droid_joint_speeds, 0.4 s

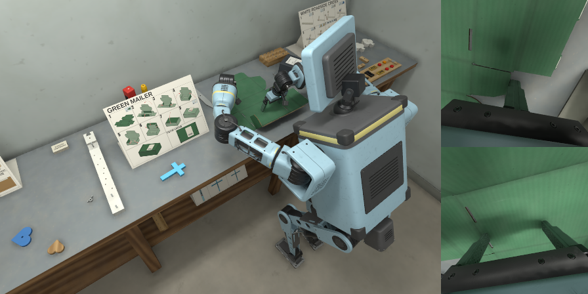R joints 123 21 -91 99 -102 87 -100, 539 -52 17, 24 -1 -97, 3 100 0, 110. L joints 122 25 -90 66 -92 92 -140, 640 195 13, 1 6 -100, 2 100 6, 0. Torso joints 334. Base. Camera -228 815 1053, 51 -35 -78, -57 -82 0

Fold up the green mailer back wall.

[0.00, 0.00, 0.00, 0.01, 0.00, 0.00, 0.00, 0.00, 0.03, -0.04, 0.01, -0.04, 0.01, 0.03, -0.01, 1.00, 0.000, 0.000, 0.000, 0.000]
